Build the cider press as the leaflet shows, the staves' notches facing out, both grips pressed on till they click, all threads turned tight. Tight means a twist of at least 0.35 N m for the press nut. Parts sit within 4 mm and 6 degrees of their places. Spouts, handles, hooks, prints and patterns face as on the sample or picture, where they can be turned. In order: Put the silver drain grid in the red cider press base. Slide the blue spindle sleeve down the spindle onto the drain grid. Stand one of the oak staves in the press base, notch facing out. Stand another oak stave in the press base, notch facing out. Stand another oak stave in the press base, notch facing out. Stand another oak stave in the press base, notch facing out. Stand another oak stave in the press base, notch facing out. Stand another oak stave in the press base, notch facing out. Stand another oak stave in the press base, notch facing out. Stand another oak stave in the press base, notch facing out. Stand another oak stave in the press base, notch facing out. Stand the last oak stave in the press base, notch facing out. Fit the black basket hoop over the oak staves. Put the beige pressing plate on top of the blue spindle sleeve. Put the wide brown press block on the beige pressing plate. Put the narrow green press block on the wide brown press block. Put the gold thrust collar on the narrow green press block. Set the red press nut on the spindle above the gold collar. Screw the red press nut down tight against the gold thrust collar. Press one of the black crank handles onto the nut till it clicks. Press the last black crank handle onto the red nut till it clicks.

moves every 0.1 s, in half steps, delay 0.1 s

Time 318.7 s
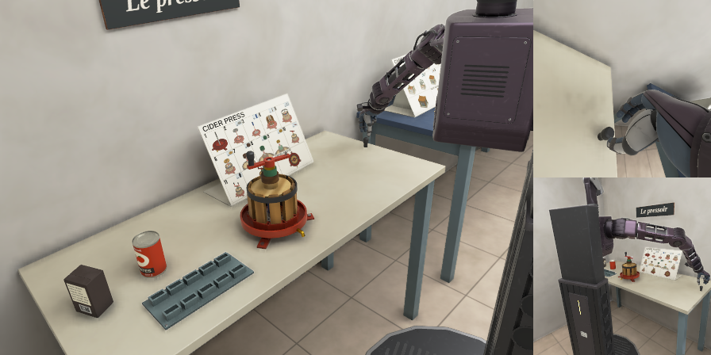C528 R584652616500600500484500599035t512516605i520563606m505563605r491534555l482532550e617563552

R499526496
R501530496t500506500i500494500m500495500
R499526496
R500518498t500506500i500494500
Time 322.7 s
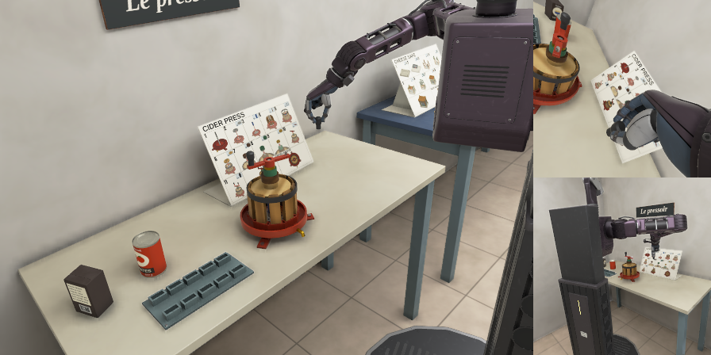C528 R529607540500600500402500520012t512527604i520551605m504552605r492535547l482534543e614545554

R439472403500464500500
R442474405500464500500e420478490
R442474405500464500500t502521492r499501500l500501500e417478484
R442482409500468502500e417480478
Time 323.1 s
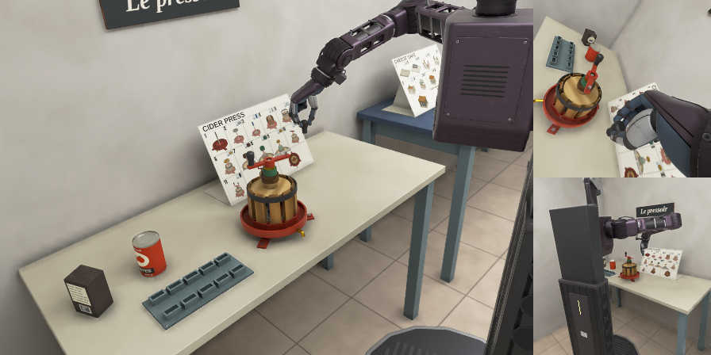C528 R517602521501600500400501494012t512527604i520551605m504552605r492535547l482534543e598541553

R445492416500472502500
R453506431498480500500
R465516450498488500500
R478518469500494500500
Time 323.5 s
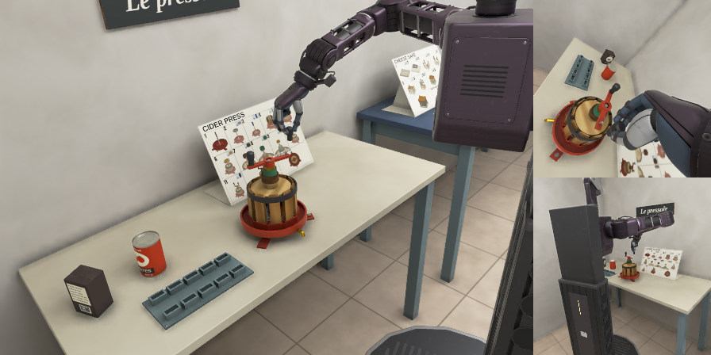C528 R507600504500600500403500475012t512527604i520550605m504552605r491536547l481535543e582539548

R490514485
hold
R502502498
hold
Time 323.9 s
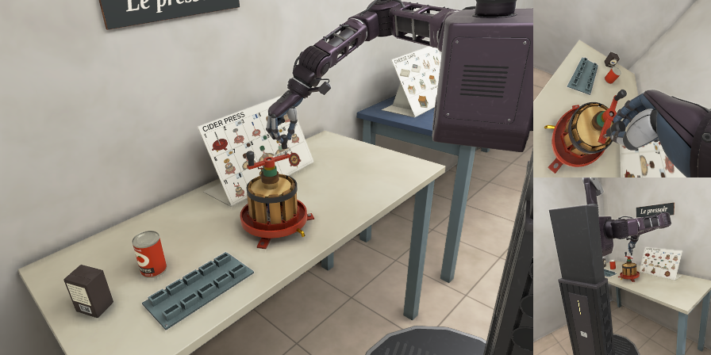C528 R504603500501600500404501472012t512527604i520550605m504552605r491536547l481535543e577541546

R500502498
R500500498
hold
hold
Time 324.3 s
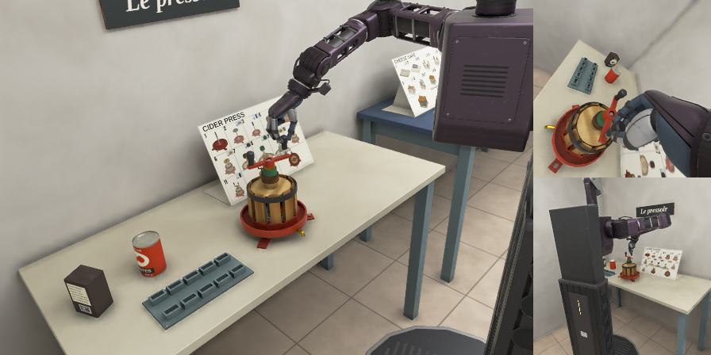C528 R504604500501600500404500472012t512527604i520550605m504552605r491536547l481535543e577541546

hold
R502506500
R504512501
R504512501
R502510498
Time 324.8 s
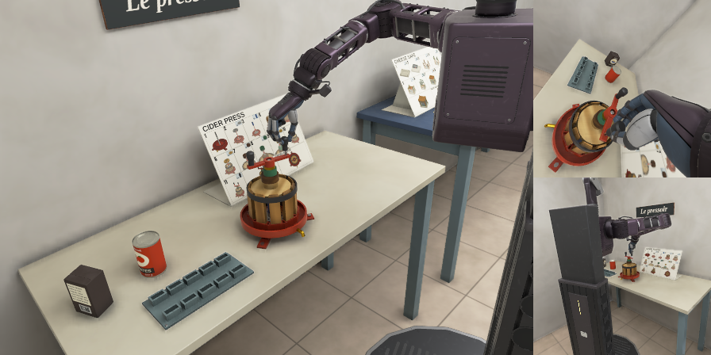C528 R504605501501600500404500472012t512527604i520550605m504552605r491536547l481535543e578542546

R499510496
R499510496
R500506498
hold
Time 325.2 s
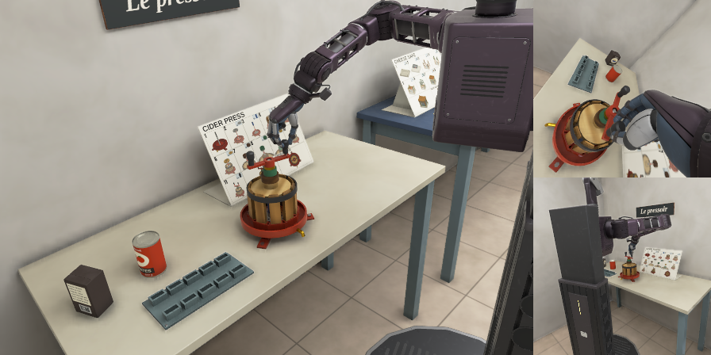C528 R504607501500600500404500472012t512527604i520550605m504552605r491536547l481535543e577543546

hold
R502506498
R502514498
R500520498
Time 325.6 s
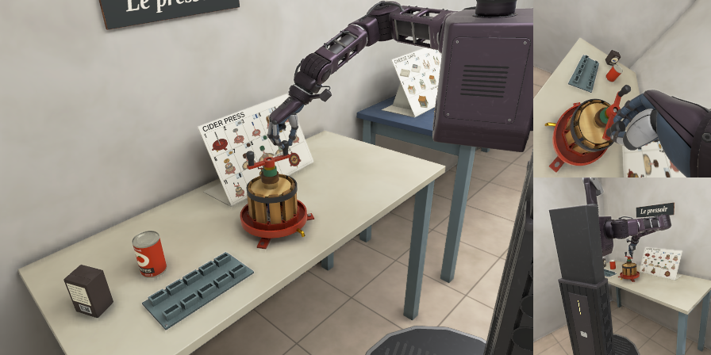C528 R504608501500600500404500472012t512527604i520550605m504552605r491536547l481535543e577544546

R500524498
R500528498
R500530500t504522491
R500528500
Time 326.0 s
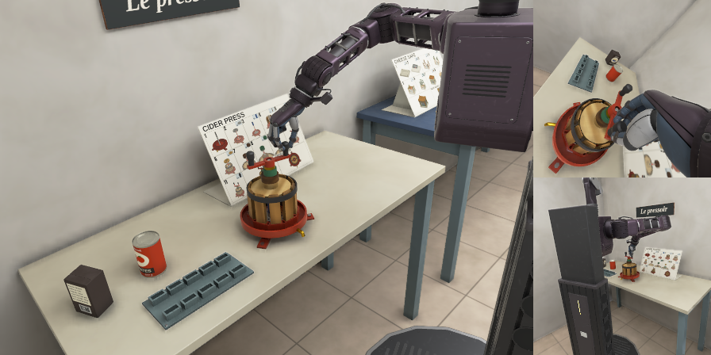C528 R504610501499600500404499472012t511526604i520549605m504552604r491536547l481535543e577545546

R500522500500500498500
R500510500
R500498500
R500492500
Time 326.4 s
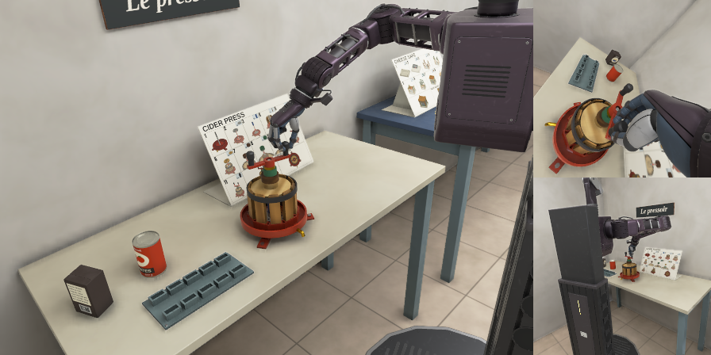C528 R504610501500600500404500472012t511526604i520549605m504552604r491536547l481535543e577546546

R500486500
hold
hold
R498492498t502517495i498492497m500492497
R498494498t501506499i499497499m500497499
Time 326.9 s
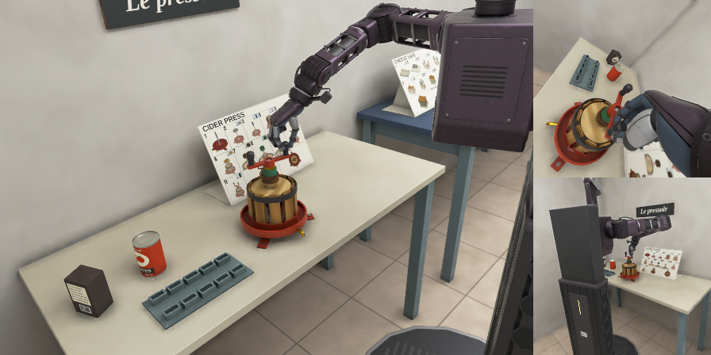C528 R504609501501600500404501472012t512527604i520549605m504553605r491536547l481535543e578545546

R498496498t500499500i500501500m500501500
Rt500497500i500503500m500503500e500492500
Rt500496499i500505500m500505500
Rt500494499i500510500m500507500r500498502l500499503
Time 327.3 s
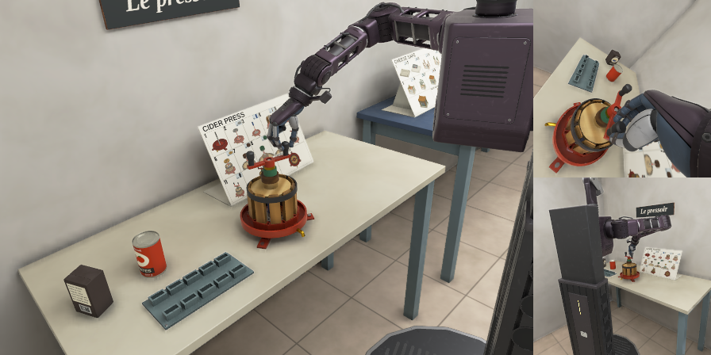C528 R504609501500600500404500472018t512523605i521552605m504554605r491536547l481535543e577545546

Rt501495500i500508500m501505500r501498503
Rt501497500r501498506l500499503
Ri499501500
R502496498l501498503
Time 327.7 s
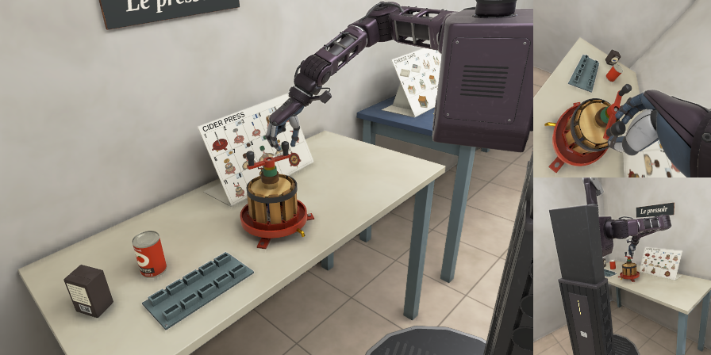C528 R504609501500600500404500472029t512518604i521560605m505560605r492534552l481534546e577544546

R502488498r500500503l501499503
R502474498l501499503
R503458496500500502500
R514448496t500490500i500511500m500511500
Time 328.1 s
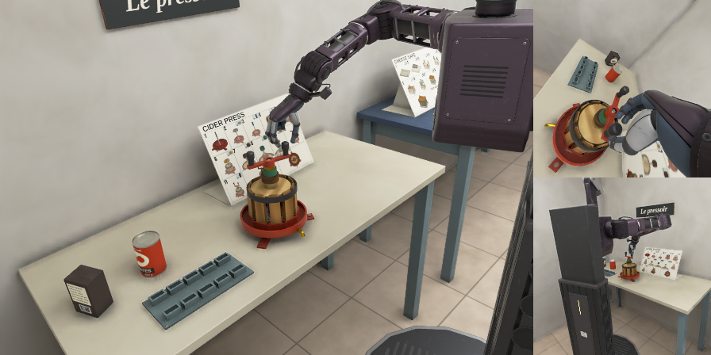C528 R504605501500600500404500472029t513518604i520560605m505560605r492533555l482533549e578543546

R530446496501500504500
R552456499
R577474500m500503500e567486522
R589488501e577492522
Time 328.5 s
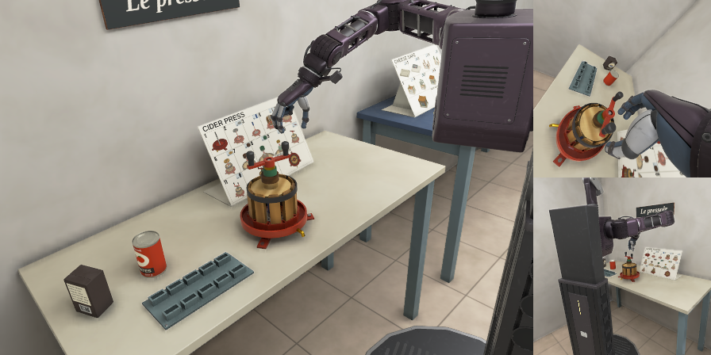C528 R511596501498600500404498473049t512509604i520570605m505571605r492534556l482533550e584538548

R587494499500500498500
R568492497499498496500
R546492496499500494500
R524494495
